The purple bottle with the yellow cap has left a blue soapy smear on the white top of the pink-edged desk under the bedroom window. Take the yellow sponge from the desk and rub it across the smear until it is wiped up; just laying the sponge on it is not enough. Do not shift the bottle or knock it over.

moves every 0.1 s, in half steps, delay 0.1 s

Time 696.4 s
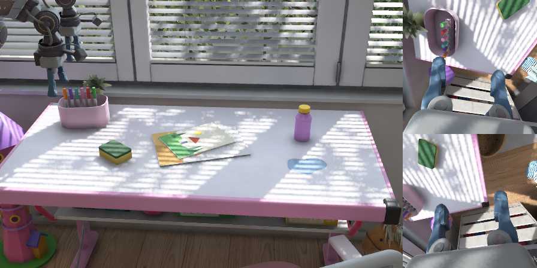C529 R401643567500600500490500401072e368569519 L395646639500600500490500401072e354558605

hold
L507512493500504500500
L516530480500510500500
L532556465500520500500
L545578450500528500500
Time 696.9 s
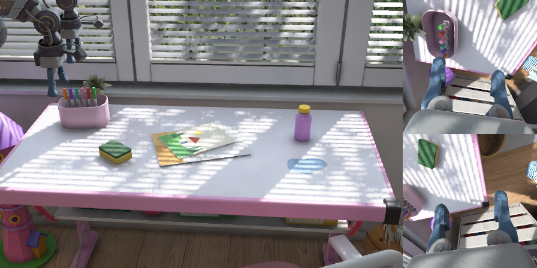C529 R401643567500600500490500401072e368569519 L397649637500600500487500401072e355559605

L553596438500534500500e582534501
L559606431500538498500e585536517
L561608428500540498500e588544519
L563608428500540498500e590552518
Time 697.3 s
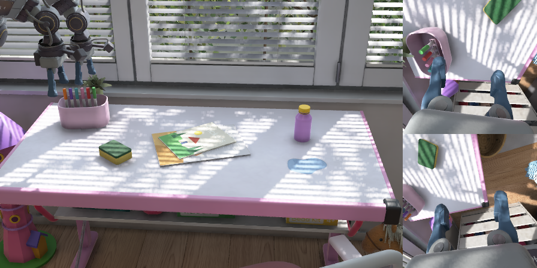C529 R401643567500600500490500401072e368569519 L406664627499600500468500405072e368563605

L563608428500540498500e589566506
L562610426498540498500
L561608428498538498500
L559606429500538498500e569590486
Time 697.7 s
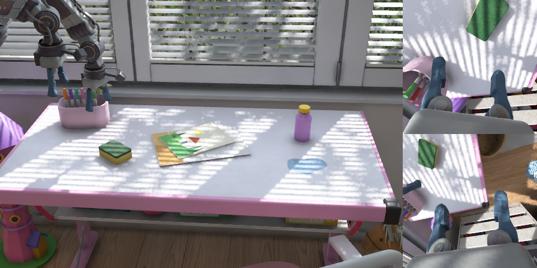C529 R401643567500600500490500401072e368569519 L416682616499600500448500415072e383573607

L553594438499534496500e555582489
L542576448499528496500
L528550466500518498500
L516526480500510498500
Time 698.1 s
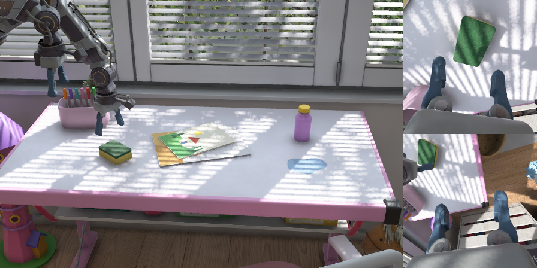C529 R401643567500600500490500401072e368569519 L424697606499600500433500426072e393587604

L507510493
hold
hold
L502520500
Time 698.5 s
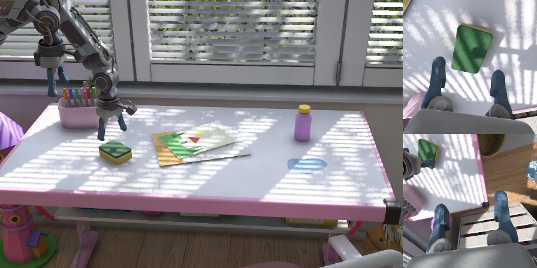C529 R401643567500600500490500401072e368569519 L425699605500600500431500428072e394591603

L502540500
L502560500
L502568500
L502566500
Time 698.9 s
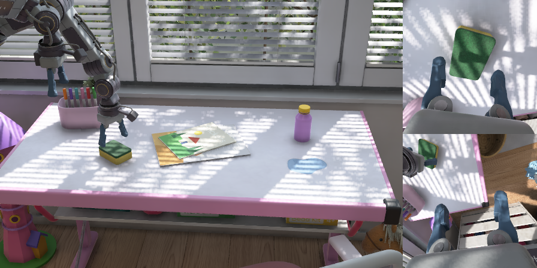C529 R401643567500600500490500401072e368569519 L426706604500600500431500428072e396595603

L500558500
L500538500
hold
hold
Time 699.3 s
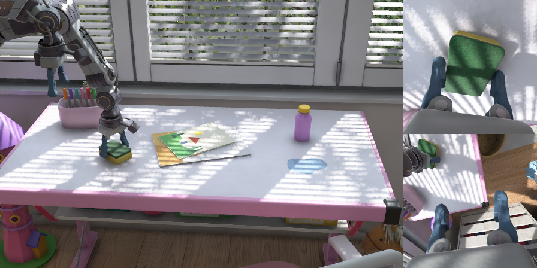C529 R401643567500600500490500401072e368569519 L426715604500600500431500428072e399604603

L500502500500502498464
hold
hold
hold
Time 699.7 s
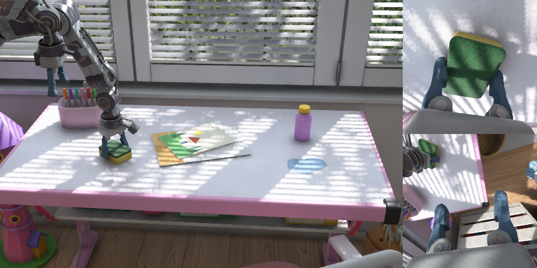C529 R401643567500600500490500401072e368569519 L426715604501600500430500428063e400604603

hold
hold
hold
L500500500500500500494
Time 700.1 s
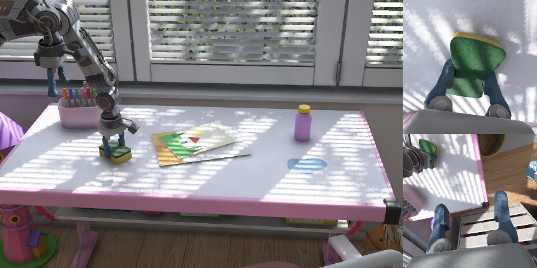C529 R401643567500600500490500401072e368569519 L426715604501600500430500428038e400604603

L500498500
L500482500
L502464500500498500500
L518446498500490500490
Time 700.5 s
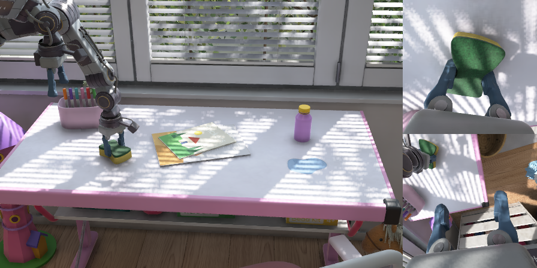C529 R401643567500600500490500401072e368569519 L426714604501600500430500428036e399603603

L534440497500480502490
L552446493500470502505
L562458491500464500506
L563470491500462500500
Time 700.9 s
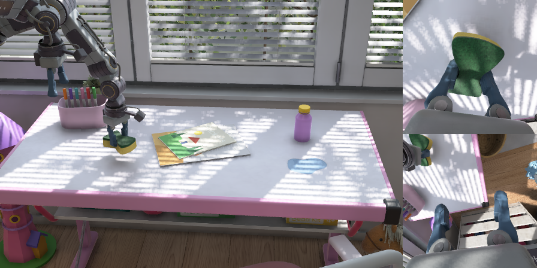C529 R401643567500600500490500401072e368569519 L432704604500600500439500421031e398597605

L562476493500464500500
L550482494498470500500
L538486496498478500500
L524492497500486498500
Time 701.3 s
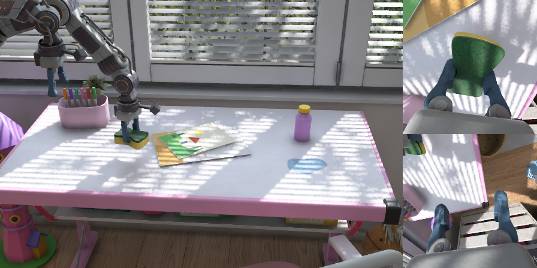C529 R401643567500600500490500401072e368569519 L441700603500600500456500410038e399599607

L512496498500494498497
L504498499
hold
hold
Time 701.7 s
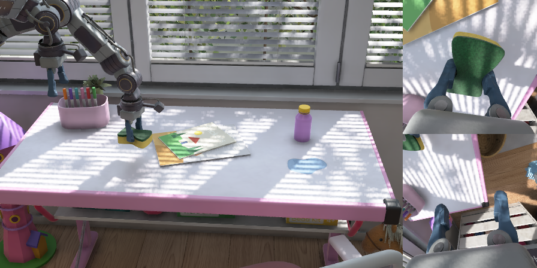C529 R401643567500600500490500401072e368569519 L443700602500600500460500409037e399599608

B502500500
B507500500
B515499500
B524499500
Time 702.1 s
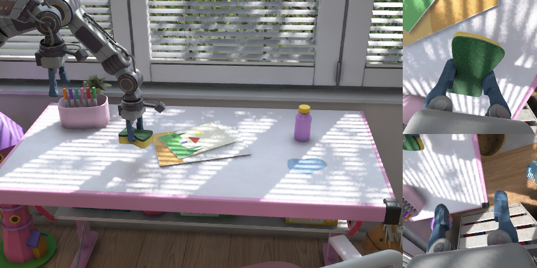C529 R402643567500600500490500401072e369569519 L445700602500600500460500409037e400599608

B532499500
B539499500
B546498500
B552498500
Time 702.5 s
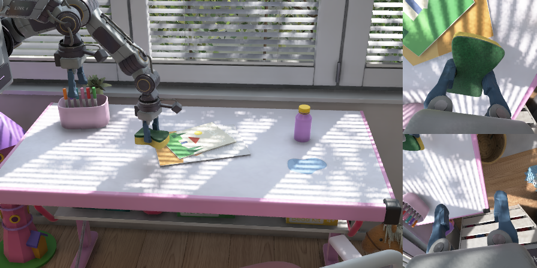C529 R417643565500600500490500401072e381569517 L459700600501600500460500409037e413599606

B557498499
B562498499
B566497500
B569497500
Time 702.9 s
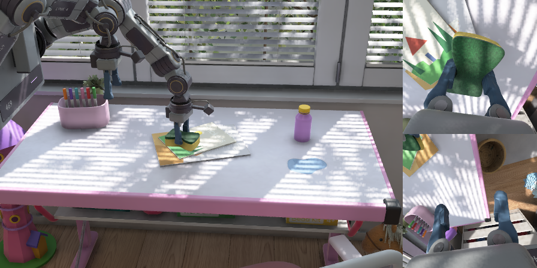C529 R441643561500600500490500401072e405569514 L484700596501600500459500409037e437599603

B571497500
B573498500
B573498500
B572497499
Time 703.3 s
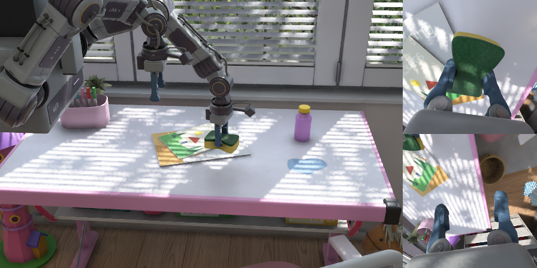C529 R472643557500600500490500401072e435569510 L514700592501600500459500409037e466599599

B570497499
B568497500
B565498500
B560498500
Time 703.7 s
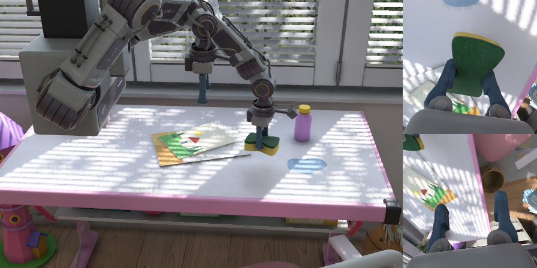C529 R501643553500600500490500401072e465569505 L544700588501600500459500409037e496599594

B555498500
B549498500
B542498500
B535499500
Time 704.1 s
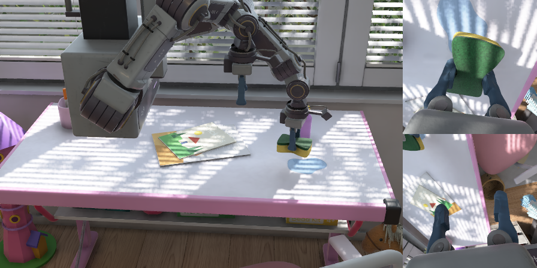C529 R524643549500600500490500401072e488569502 L566699585501600500459500409037e520599591

B528499500
B520499500
B512499500
hold
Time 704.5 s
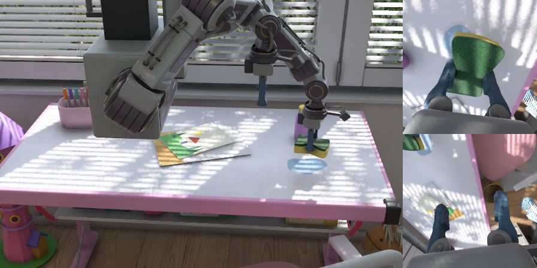C529 R535643548500600500490500401072e501569500 L577699583501600500459500409037e532599589

hold
hold
hold
hold
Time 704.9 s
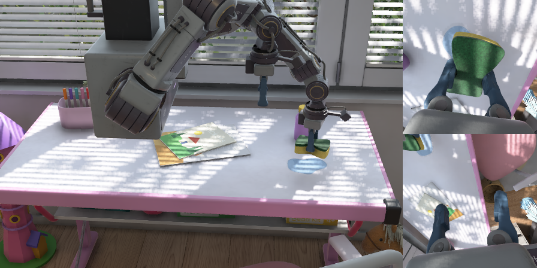C529 R535643548500600500490500401072e502569500 L577700583500600500459500409037e533599589

L503524505
L504550509
L504572511
L502578508500498500500
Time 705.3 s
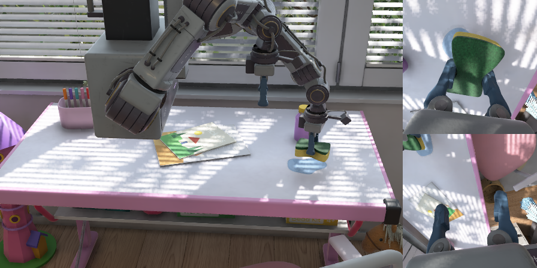C529 R535643548500600500490500401072e502569500 L578704584500600500459500409037e534602589

L492568500
L482552493
L471532496
L464516505
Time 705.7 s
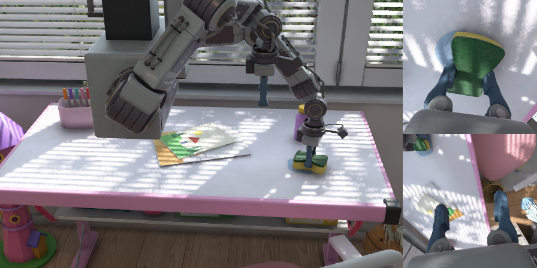C529 R535643548500600500490500401072e502569500 L576715584500600500460500408037e536611590

L463508520
L470506533
L486504542
L503504546
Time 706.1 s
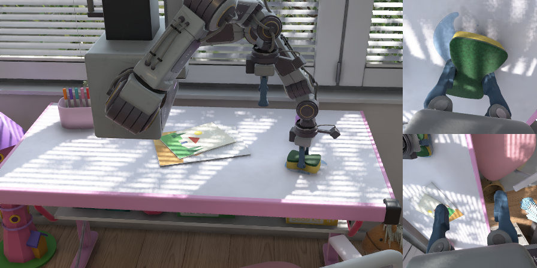C529 R535643548500600500490500401072e502569500 L572716587501600499460500408037e536609590

L521502541
L533502532
L542502516
L547502502
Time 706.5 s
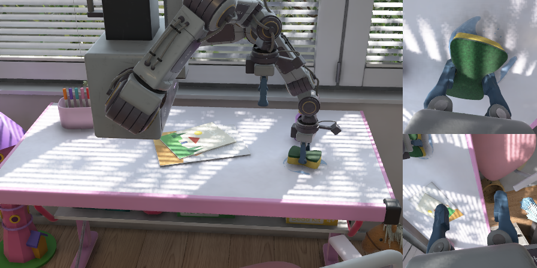C529 R535643548500600500490500401072e502569500 L575716593500600499460499408037e537610594

L547502488
L542502477
L535502464
L525502454
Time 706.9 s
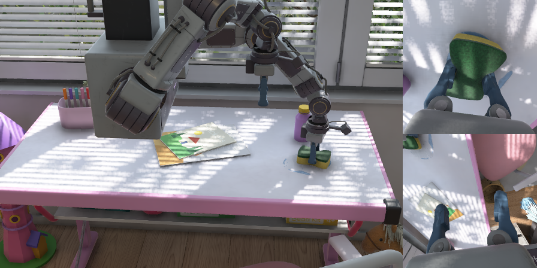C529 R535643548500600500490500401072e502569500 L582716591500600500460500408037e537615594

L513502446
L501502445
L487504446
L473504446
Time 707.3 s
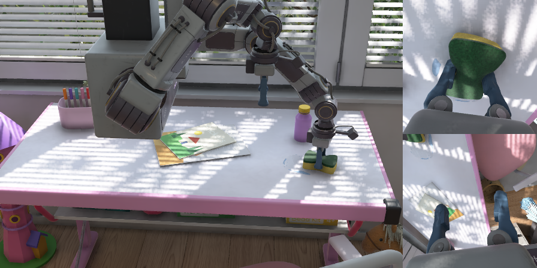C529 R535643548500600500490500401072e502569500 L584716583500600500460500408037e537619591

L460502453
L448502464
L440502476
L434504489
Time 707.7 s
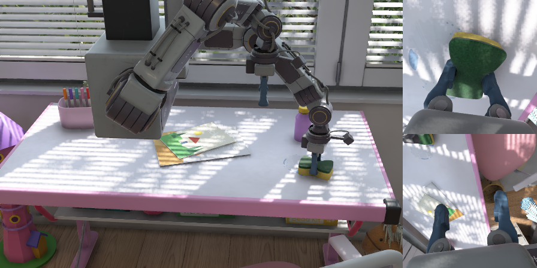C529 R535643548500600500490500401072e502569500 L578716576501600500460500408037e536615586

L434504505
L437502521
L446502536
L452502547
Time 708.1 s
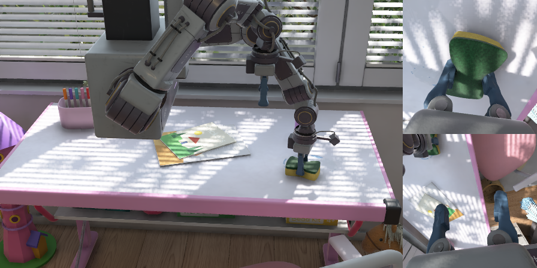C529 R535643548500600500490500401072e502569500 L568716577501600500460500408037e535609584

L465504556
L476502564
L491504567
L505502566
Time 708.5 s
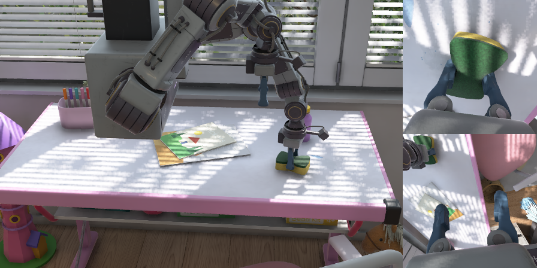C529 R535643548500600500490500401072e502569500 L563716586501600499460500408037e535606588

L521502563
L532502557
L545502548
L553502538
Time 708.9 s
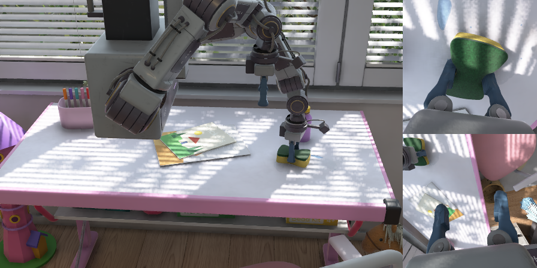C529 R535643548500600500490500401072e502569500 L566716595500600499460499408037e536606593

L560502524
L564502511
L565502497
L562502485
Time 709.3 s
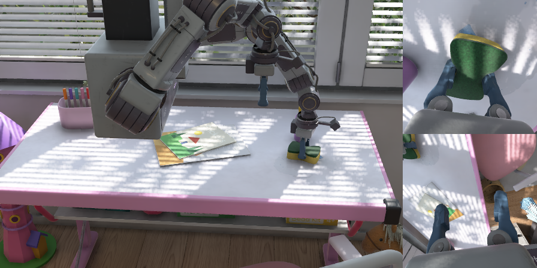C529 R535643548500600500490500401072e502569500 L576716599500600499460499408037e537611597

L557502470
L551502459
L540502449
L531502441
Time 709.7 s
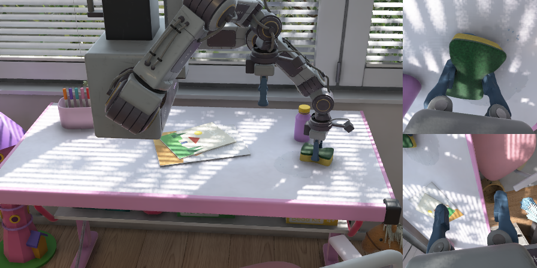C529 R535643548500600500490500401072e502569500 L585716595500600500460500408037e538618597

L518502437
L505504434
L489504435
L475504438500500500500
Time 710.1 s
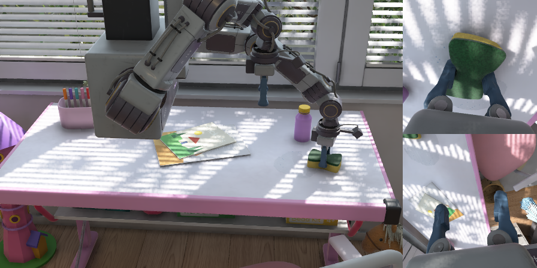C529 R535643548500600500490500401072e502569500 L588716585500600500460500408037e537622593

L464502446
L460502455
L468502472
hold
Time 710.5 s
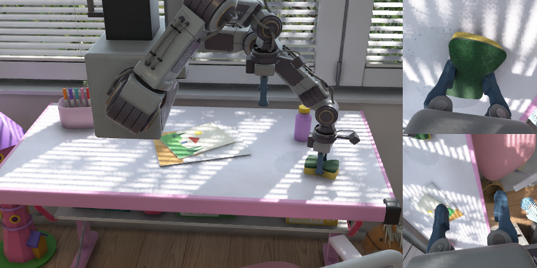C529 R535643548500600500490500401072e502569500 L583716577501600500460500408037e536619587

hold
hold
hold
hold
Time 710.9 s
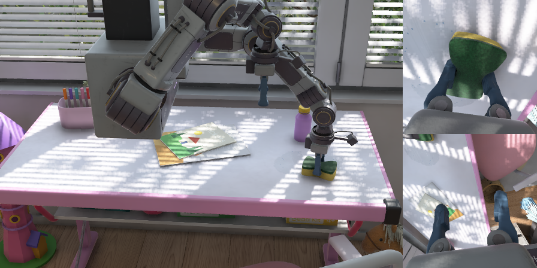C529 R535643548500600500490500401072e502569500 L582716576501600500460500408037e536618586

hold
hold
L489482498
L479462498
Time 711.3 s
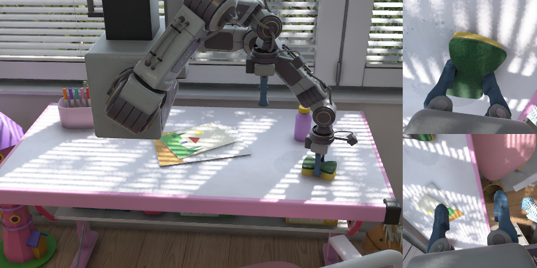C529 R535643548500600500490500401072e502569500 L582716576500600500460500408037e536618586

L455446501
L430446506
L400460510
L378478513
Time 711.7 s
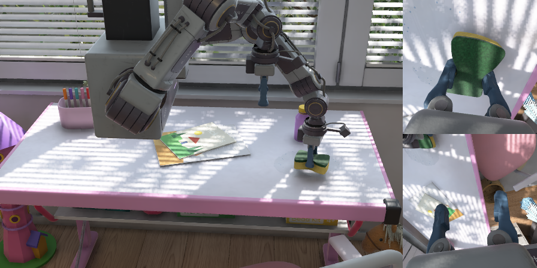C529 R535643548500600500490500401072e502569500 L574708576501600500460500408037e534607585

L366492513
L364500514e480450500
L374514512e491474504
L392530510
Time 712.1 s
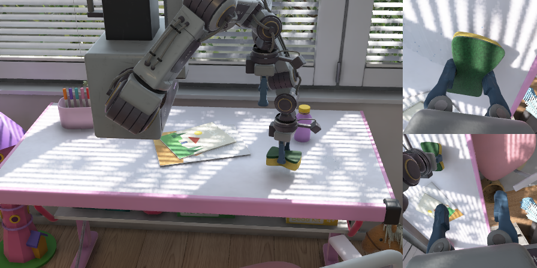C529 R535643548500600500490500401072e502569500 L553706578501600500460500408037e530595583

L422542506
L452546504
L476536501
hold
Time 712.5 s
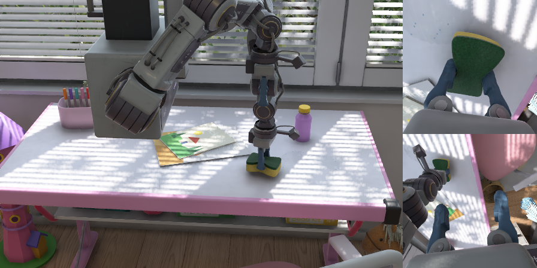C529 R535643548500600500490500401072e502569500 L540713579500600500460500408037e531597583

hold
hold
hold
hold
